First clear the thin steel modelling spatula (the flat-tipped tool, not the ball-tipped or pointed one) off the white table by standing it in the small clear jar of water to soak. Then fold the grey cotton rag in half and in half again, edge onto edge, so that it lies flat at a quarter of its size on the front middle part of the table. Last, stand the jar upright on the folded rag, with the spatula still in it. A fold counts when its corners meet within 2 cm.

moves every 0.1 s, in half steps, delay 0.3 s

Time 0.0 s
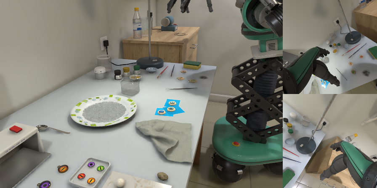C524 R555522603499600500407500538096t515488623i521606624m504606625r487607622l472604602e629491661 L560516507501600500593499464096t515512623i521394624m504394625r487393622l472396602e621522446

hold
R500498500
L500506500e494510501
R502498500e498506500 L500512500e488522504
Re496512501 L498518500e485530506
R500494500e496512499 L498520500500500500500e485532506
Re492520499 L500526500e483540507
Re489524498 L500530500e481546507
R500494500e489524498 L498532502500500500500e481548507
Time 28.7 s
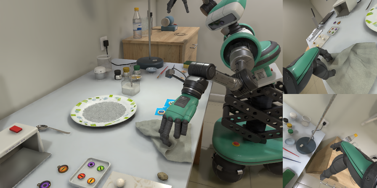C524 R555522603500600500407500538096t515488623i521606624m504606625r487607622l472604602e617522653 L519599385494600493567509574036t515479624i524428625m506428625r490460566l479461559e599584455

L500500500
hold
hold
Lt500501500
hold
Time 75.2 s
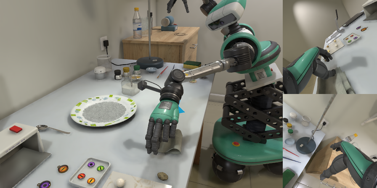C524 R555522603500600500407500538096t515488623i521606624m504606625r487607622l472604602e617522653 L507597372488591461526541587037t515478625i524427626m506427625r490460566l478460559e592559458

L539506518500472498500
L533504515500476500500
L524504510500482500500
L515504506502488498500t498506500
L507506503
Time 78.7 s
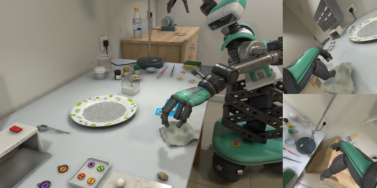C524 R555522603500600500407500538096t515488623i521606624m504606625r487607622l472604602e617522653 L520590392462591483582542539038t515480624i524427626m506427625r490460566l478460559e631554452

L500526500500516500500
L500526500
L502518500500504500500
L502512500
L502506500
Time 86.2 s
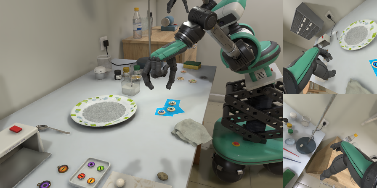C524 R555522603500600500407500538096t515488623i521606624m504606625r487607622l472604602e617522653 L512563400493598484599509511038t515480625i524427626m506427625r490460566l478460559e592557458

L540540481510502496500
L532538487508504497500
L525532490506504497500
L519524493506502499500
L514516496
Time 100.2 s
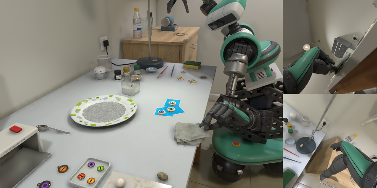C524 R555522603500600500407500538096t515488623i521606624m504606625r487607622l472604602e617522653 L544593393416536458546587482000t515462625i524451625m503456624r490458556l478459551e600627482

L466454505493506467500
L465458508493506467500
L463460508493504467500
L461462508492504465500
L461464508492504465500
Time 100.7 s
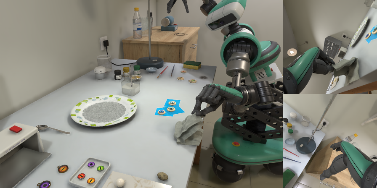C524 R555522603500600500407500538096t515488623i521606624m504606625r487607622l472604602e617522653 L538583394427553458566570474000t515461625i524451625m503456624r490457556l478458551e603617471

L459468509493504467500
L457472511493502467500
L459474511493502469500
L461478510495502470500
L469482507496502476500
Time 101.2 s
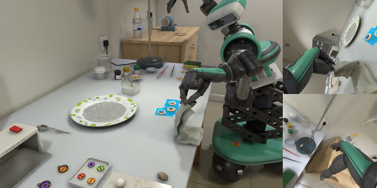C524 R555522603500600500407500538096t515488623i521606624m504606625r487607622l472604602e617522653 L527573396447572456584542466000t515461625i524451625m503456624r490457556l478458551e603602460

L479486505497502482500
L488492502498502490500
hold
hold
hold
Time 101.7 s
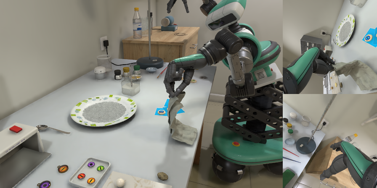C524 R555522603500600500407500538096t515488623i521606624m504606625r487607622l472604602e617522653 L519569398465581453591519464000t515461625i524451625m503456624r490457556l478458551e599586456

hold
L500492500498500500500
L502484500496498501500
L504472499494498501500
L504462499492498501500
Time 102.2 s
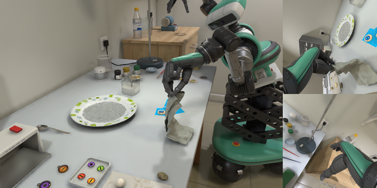C524 R555522603500600500407500538096t515488623i521606624m504606625r487607622l472604602e617522653 L519568398466582453591517463000t515461625i524451625m503456624r490457556l478458551e599585456

L504454497488498502500
L506450497488498502500
L506452497488500502500
L506458497490498502500
L504468497492498501500
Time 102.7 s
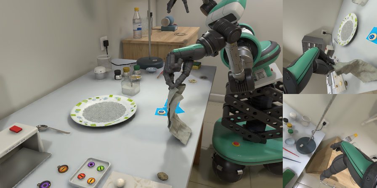C524 R555522603500600500407500538096t515488623i521606624m504606625r487607622l472604602e617522653 L519561397466578448592516464000t515461625i524451625m503456624r490457556l478458551e598581455

L502478498
L502490498498500500500
hold
hold
hold
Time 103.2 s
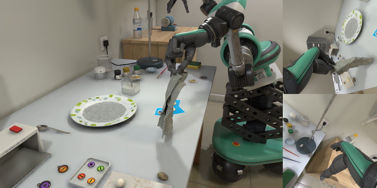C524 R555522603500600500407500538096t515488623i521606624m504606625r487607622l472604602e617522653 L520551396465574442592514463000t515461625i524451625m503456624r490457556l478458551e597576455

hold
hold
hold
hold
hold
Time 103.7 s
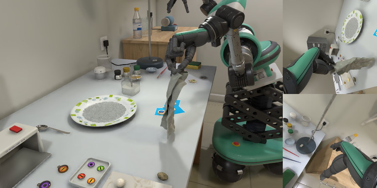C524 R555522603500600500407500538096t515488623i521606624m504606625r487607622l472604602e617522653 L520551396465573442592514463000t515461625i524451625m503456624r490457556l478458551e597576455

hold
hold
hold
hold
hold
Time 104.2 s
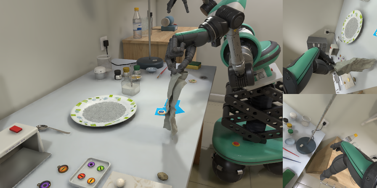C524 R555522603500600500407500538096t515488623i521606624m504606625r487607622l472604602e617522653 L520551396465573442592514463000t515461625i524451625m503456624r490457556l478458551e597576455

hold
hold
hold
hold
L483480509
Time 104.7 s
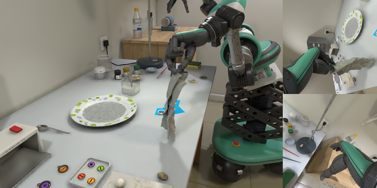C524 R555522603500600500407500538096t515488623i521606624m504606625r487607622l472604602e617522653 L520551396465573442592514463000t515461625i524451625m503456624r490457556l478458551e597576455

L476466512
L523466492
L567482473
L508494497
L429498528
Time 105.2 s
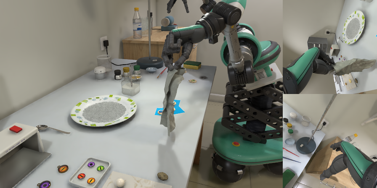C524 R555522603500600500407500538096t515488623i521606624m504606625r487607622l472604602e617522653 L518547397466574442592514463000t515461625i524451625m503456624r490457556l478458551e596572455

L475500510
L561500476
L525500490
L439498526
L470500513
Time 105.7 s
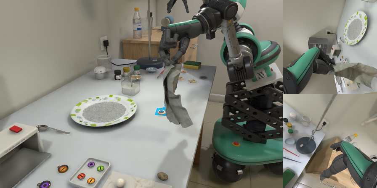C524 R554523603500600500407500538096t515488623i521606624m504606625r487607622l472604602e617522653 L517545398466573441592513463000t515461625i524451625m503456624r490457556l478458551e595570455

L552500482
L545500481
L488498504
L466500514
hold
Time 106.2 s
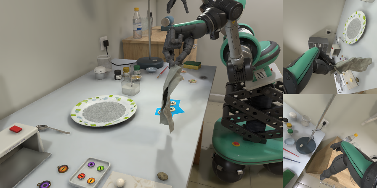C524 R554523604500600500407500538096t515488623i521606624m504606625r487607622l472604602e617522653 L522545396466573441592514463000t515461625i524451625m503456624r490457556l478458551e596572455

L498498502
hold
hold
hold
hold
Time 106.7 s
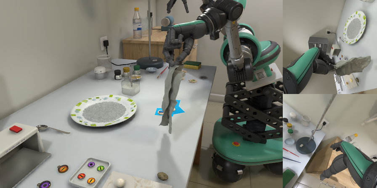C524 R555523603500600500407500538096t515488623i521606624m504606625r487607622l472604602e617522653 L519545397466573442592514463000t515461625i524451625m503456624r490457556l478458551e595571455

hold
hold
hold
hold
hold
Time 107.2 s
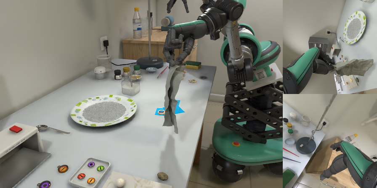C524 R555522603500600500407500538096t515488623i521606624m504606625r487607622l472604602e617522653 L519545397466573442592514463000t515461625i524451625m503456624r490457556l478458551e595571455

hold
hold
hold
hold
hold
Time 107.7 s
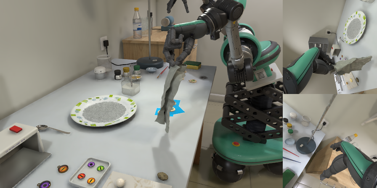C524 R555522603500600500407500538096t515488623i521606624m504606625r487607622l472604602e617522653 L519545397466573442592514463000t515461625i524451625m503456624r490457556l478458551e595571455

hold
hold
hold
hold
hold
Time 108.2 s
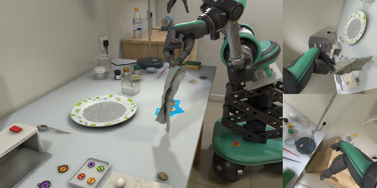C524 R555522603500600500407500538096t515488623i521606624m504606625r487607622l472604602e617522653 L519545397466573442592514463000t515461625i524451625m503456624r490457556l478458551e595571455

hold
hold
hold
hold
hold
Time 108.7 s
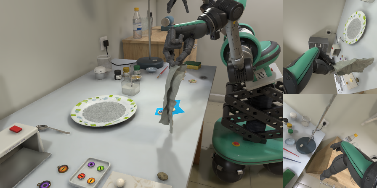C524 R555522603500600500407500538096t515488623i521606624m504606625r487607622l472604602e617522653 L519545397466573442592514463000t515461625i524451625m503456624r490457556l478458551e595571455

hold
hold
hold
hold
hold
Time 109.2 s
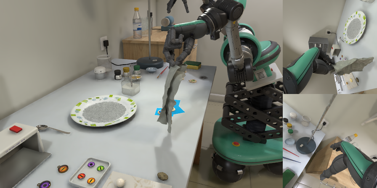C524 R555522603500600500407500538096t515488623i521606624m504606625r487607622l472604602e617522653 L519545397466573442592514463000t515461625i524451625m503456624r490457556l478458551e595571455

hold
hold
hold
hold
hold
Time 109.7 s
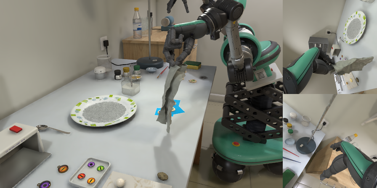C524 R555522603500600500407500538096t515488623i521606624m504606625r487607622l472604602e617522653 L519545397466573442592514463000t515461625i524451625m503456624r490457556l478458551e595571455

hold
hold
hold
hold
hold
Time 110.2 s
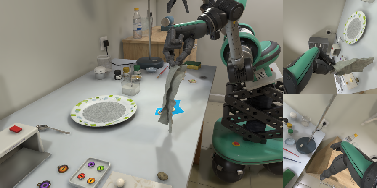C524 R555522603500600500407500538096t515488623i521606624m504606625r487607622l472604602e617522653 L519545397466573442592514463000t515461625i524451625m503456624r490457556l478458551e595571455

hold
L511500494
L526500488502500502500
L547502480504502501500
L565504473506502501500
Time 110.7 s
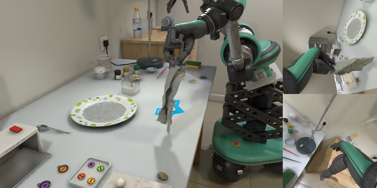C524 R555522603500600500407500538096t515488623i521606624m504606625r487607622l472604602e617522653 L519545397466573442592514463000t515461625i524451625m503456624r490457556l478458551e595571455

L579506465508500501500
L587506462510500500500
L589508461508500501500
L585510464508502501500
L574522468508502501500
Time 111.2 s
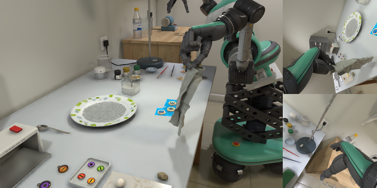C524 R555522603500600500407500538096t515488623i521606624m504606625r487607622l472604602e617522653 L532546391464575445591517463000t515461625i524451625m503456624r490457556l478458551e596573455

L559538474508500499500
L540560481508500499500e508532499
L522576488510500498500
L511586492508500499500
L504586497508502499500
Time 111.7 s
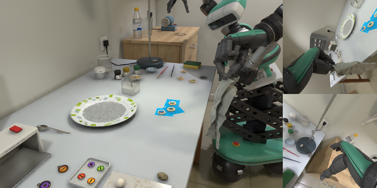C524 R555522603500600500407500538096t515488623i521606624m504606625r487607622l472604602e617522653 L552551383461579452590522463000t515461625i524451625m503456624r490457556l478458551e598572455

L498584500506502497500
L490580504506502497500
L485574505503500495500
L481568507501500496500
L475560510501500494500
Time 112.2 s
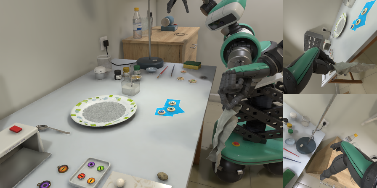C524 R555522603500600500407500538096t515488623i521606624m504606625r487607622l472604602e617522653 L555573382462582458590523463000t515461625i524451625m503456624r490457556l478458551e598586456

L471550511501500492500
L466538514498502490500
L460526517496502490500
L456520519496500490500
L455514519496500488500
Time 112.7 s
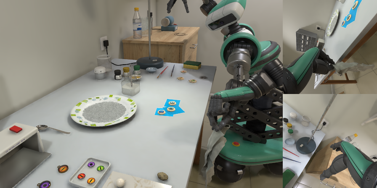C524 R555522603500600500407500538096t515488623i521606624m504606625r487607622l472604602e617522653 L549590384466585459591519464000t515461625i524451625m503456624r490457556l478458551e598597460

L453510520496500488500
L450506518494500489500
L451504520494500489500
L451502520496500488500
L451498520496500490500
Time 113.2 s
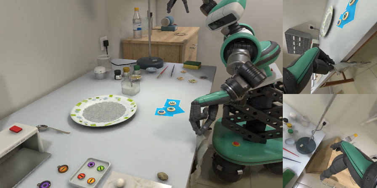C524 R555522603500600500407500538096t515488623i521606624m504606625r487607622l472604602e617522653 L538596388475586457592508463000t515461625i524451625m503456624r490457556l478458551e597599461

L449498520497500492500
L449498522497502492500
L451498522497502492500
L455496519497500494500
L458498517497500494500
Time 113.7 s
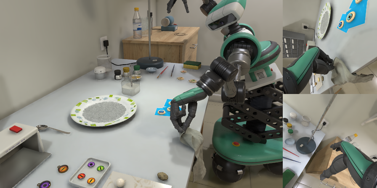C524 R555522603500600500407500538096t515488623i521606624m504606625r487607622l472604602e617522653 L525596393484587453593497463000t515461625i524451625m503456624r490457556l478458551e594596461

L467498511497500496500
L481500509
L492500503500500500500
hold
L500498500
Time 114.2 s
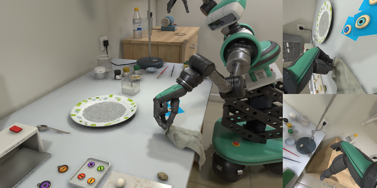C524 R555522603500600500407500538096t515488623i521606624m504606625r487607622l472604602e617522653 L514596398490586450592490463000t515461625i524451625m503456624r490457556l478458551e592591460

hold
hold
hold
hold
hold
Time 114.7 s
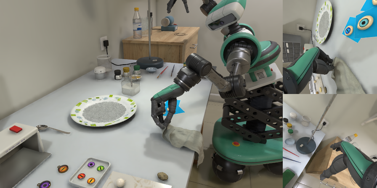C524 R555522603500600500407500538096t515488623i521606624m504606625r487607622l472604602e617522653 L513596398490586450592490463000t515461625i524451625m503456624r490457556l478458551e592591460

hold
hold
hold
L496498503
L488498504500500498500
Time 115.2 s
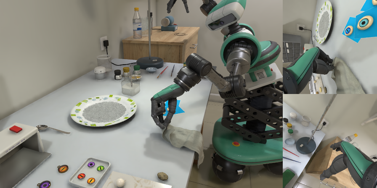C524 R555522603500600500407500538096t515488623i521606624m504606625r487607622l472604602e617522653 L513596398490586450592490463000t515461625i524451625m503456624r490457556l478458551e592591460

L479498507
L472500513500500498500
L466500516499502496500
L462500516501502496500
L462498516502500498500
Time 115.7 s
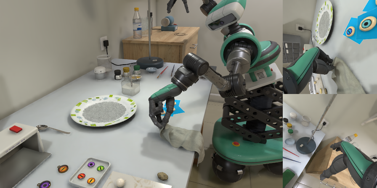C524 R555522603500600500407500538096t515488623i521606624m504606625r487607622l472604602e617522653 L510596399491586450592489463000t515461625i524451625m503456624r490457556l478458551e591589460

L462498516502500498500
L466498516
L470498513500500498500
L475500510502500498500e485466505
L479500505502500498500
